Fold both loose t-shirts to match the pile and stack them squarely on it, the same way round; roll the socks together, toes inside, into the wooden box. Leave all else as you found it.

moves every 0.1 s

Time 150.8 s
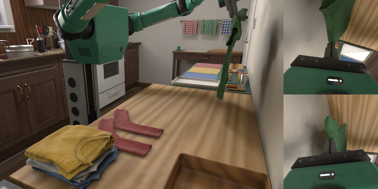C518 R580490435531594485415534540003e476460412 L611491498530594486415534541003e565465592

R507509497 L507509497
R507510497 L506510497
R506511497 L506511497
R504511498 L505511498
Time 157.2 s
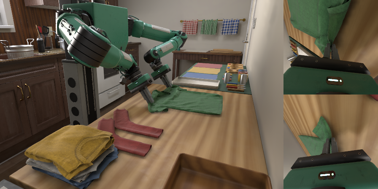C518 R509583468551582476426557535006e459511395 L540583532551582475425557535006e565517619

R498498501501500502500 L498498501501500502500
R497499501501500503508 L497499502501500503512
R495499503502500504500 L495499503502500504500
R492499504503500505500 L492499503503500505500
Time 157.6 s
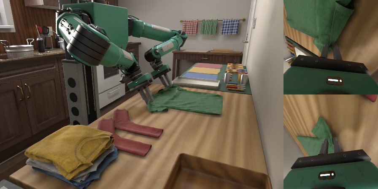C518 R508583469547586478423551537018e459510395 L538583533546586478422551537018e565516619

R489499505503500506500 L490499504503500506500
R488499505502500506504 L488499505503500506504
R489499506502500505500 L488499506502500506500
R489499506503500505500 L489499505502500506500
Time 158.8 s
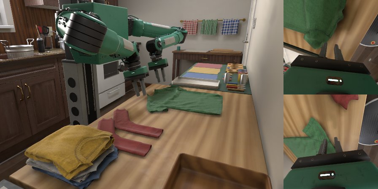C518 R497576474525596489411527538025e458502393 L528575537524596489411526538025e565510621

R501490502500492503500 L500490501499492502500
R500489501499491503500 L500489501500491503500
R501488502499489503500 L500488501500490504500e501492501
R501487503499488503500 L500487501499488504500
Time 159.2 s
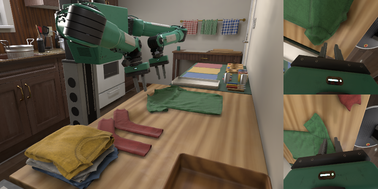C518 R498570475521597492405522522025e458497393 L529570538520598492405521523025e565508622

R501486502499488504500 L500487501499488504500
R502486502499488504500 L500487501499487504500
R502487503499487504500e504485503 L500486501499487504500
R502487503499486505500e505485504 L500486501499486504500
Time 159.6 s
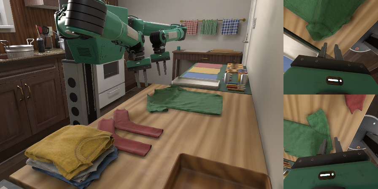C518 R499565476516599494401516502025e459491394 L529564538515599493401516503025e565506623

R503487503499486504500e503487502 L501488502499486504500
R503487503499485504504 L501488501499485504504
R503488504499484503500 L501488500499484503500
R503488504500484503500 L501488500500484503500
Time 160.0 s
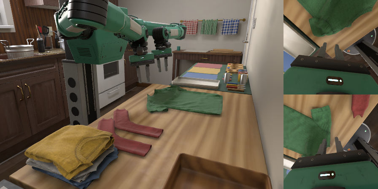C518 R501559477512599496403510479029e461485395 L530559538511599495403510479029e565504624

R503489504500484503500 L502488500500484503500
R504489504500484502504 L502489500500483503504
R505489504500484502500 L502490500500484502500
R506490504500484503500 L503490500501484502500
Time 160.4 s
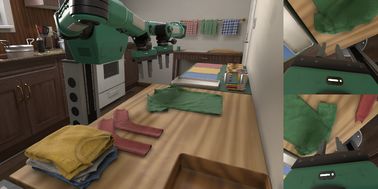C518 R503555479508600498411506455033e462482396 L531554538508600498411506455033e565503624

R505491504500484503500e505492504 L503490499500484503500
R505491504500485502503 L503491499500485503503
R506491505500486502500 L503492499500486502500e500495499
R505492504500486502500 L503493499500486502500e500494500
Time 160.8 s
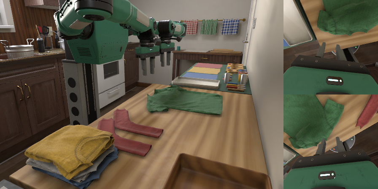C518 R506551481504600500423503436036e464479398 L533551538504600499423503436036e565501624

R505494503500487502500 L503494499500487502500
R505495504500488502503 L504494499500488502503
R505494504500489501500 L503494499500489502500
R504495503500490501500 L502495499500490501500
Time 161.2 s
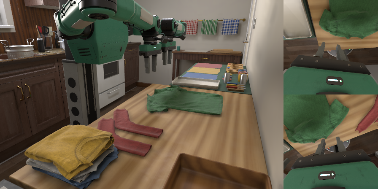C518 R509549482502600500436501423039e467478399 L535549537501600500436500423039e565500625

R503496503500491501500 L502496499500492501500
R502497502500494501500 L501497499500494501500
hold
hold
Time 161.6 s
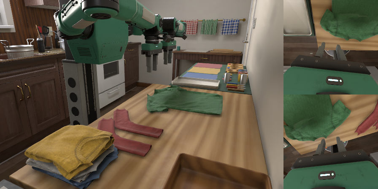C518 R510548483500600500442500418039e468478400 L536548537499600500442500418039e565499625

hold
hold
R511500495500499500506 L498502498500500500503
R523501490500498500512 L497504495500499500505
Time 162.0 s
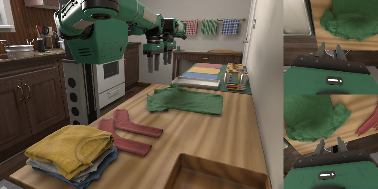C518 R513548481500600500443500418051e468478400 L535548536499600500442500418039e565500625

R529503487500498500500 L496505493
R531503486500497500508e506502504 L495506492500499500508
R534503486500497500500 L495507492500498500500
R537503486499497499508 L495508491500498500511
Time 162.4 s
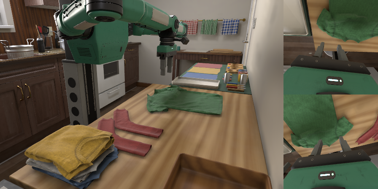C518 R526550476500600501446500416059e471480402 L534551533499600500444500417045e567502620

R539505487499496499500 L495509491
R540506487500496499509 L495509491500499499503
R539506488500496500500 L495510491500498500500
R537506490500496499510 L495510491500498500504
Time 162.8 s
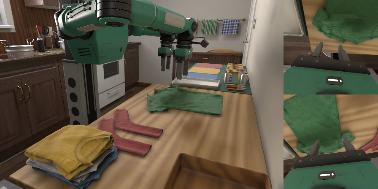C518 R546553469499600500452500412085e477483406 L532556528499600500447500416057e568504615

R535508493500496499500 L495511492500498500500
R533509495500496499506e520506517 L495511493499498500503
R531508497500497499500 L495512493499498500500
R529509500499498499503 L495512494500498500500
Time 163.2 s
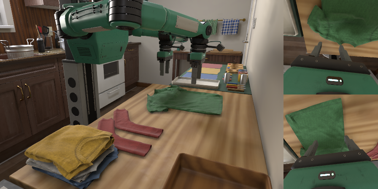C518 R561557467500600500457500410095e485486412 L530562525499600500449500414060e568508611

R528510503 L496512494500498500500
R527510507500500500503 L497512494500497500500
R527511511 L497512495500497499500
R526512514500500499500 L497512496500498499500
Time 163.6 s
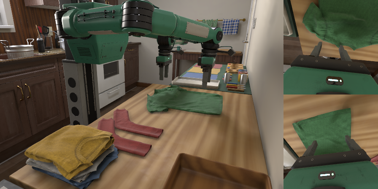C518 R574562471499600500457500410098e494490422 L529568522500600500453500412060e568512607

R524511517 L498511496500498500500
R521511518500500499505 L498511497500498500500e500504497
R519510517 L498510497500498500500
R516509517 L498509497500498500500
